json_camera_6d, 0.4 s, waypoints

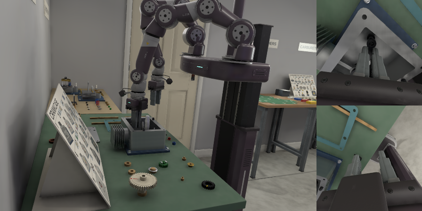R -17 -17 1363, -8 97 23, 50 -16 85, 40. L -104 86 1133, -8 97 22, 66 -11 75, 8. Base. Camera 426, 8 -97 -23
{"right": {"position": [-0.017, -0.017, 1.363], "rotation": [-0.861, -0.178, 0.477, 0.503, -0.159, 0.849], "gripper": 0.040}, "left": {"position": [-0.104, 0.086, 1.133], "rotation": [-0.749, -0.207, 0.629, 0.657, -0.113, 0.745], "gripper": 0.008}, "base": [0.000, 0.000, 0.000]}

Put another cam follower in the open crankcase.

{"right": {"position": [-0.017, -0.017, 1.363], "rotation": [-0.861, -0.178, 0.477, 0.503, -0.160, 0.849], "gripper": 0.040}, "left": {"position": [-0.106, 0.107, 1.139], "rotation": [-0.749, -0.211, 0.628, 0.657, -0.115, 0.745], "gripper": 0.000}, "base": [0.000, 0.000, 0.000]}
